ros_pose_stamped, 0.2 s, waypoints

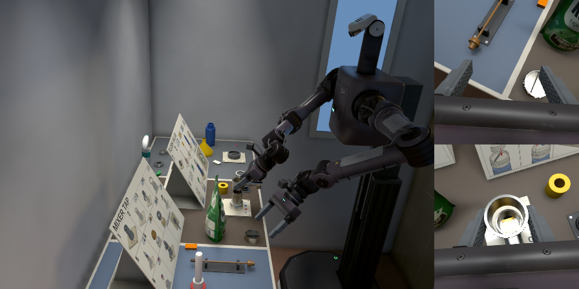R 529 168 126, 65 -15 -74, -22 -97 0, 52. L 445 416 108, 66 26 -70, 37 -93 0, 90. Base. Camera 624 1434 860, 0 -91 -41, -100 -2 4
right_pose: {position: {x: 0.5293, y: 0.1675, z: 0.1259}, orientation: {x: 0.928, y: -0.106, z: 0.356, w: 0.040}}
right_gripper: {position: 0.0522}
left_pose: {position: {x: 0.4452, y: 0.4158, z: 0.1083}, orientation: {x: -0.906, y: -0.176, z: -0.377, w: 0.073}}
left_gripper: {position: 0.0904}
base: {forward: 0.0000, left: 0.0000, turn_left: 0.000}

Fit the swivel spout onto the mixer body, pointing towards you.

right_pose: {position: {x: 0.5291, y: 0.1677, z: 0.1172}, orientation: {x: 0.929, y: -0.105, z: 0.353, w: 0.038}}
right_gripper: {position: 0.0460}
left_pose: {position: {x: 0.4453, y: 0.4156, z: 0.1085}, orientation: {x: -0.906, y: -0.175, z: -0.378, w: 0.073}}
base: {forward: -0.0001, left: 0.0001, turn_left: 0.000}
